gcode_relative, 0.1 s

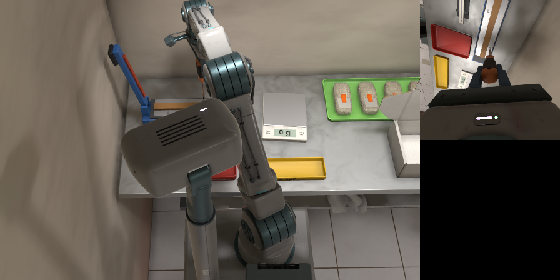R 598 169 1109, 2 -3 -100, 92 40 0, 31. Base. Camera -448 110 2315, 54 2 -84, 0 -100 -3

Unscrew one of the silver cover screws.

G91 G1 X-0.5 Y0.2 Z-1.5 A-0.4 B-0.1 C-12.1 S21.5
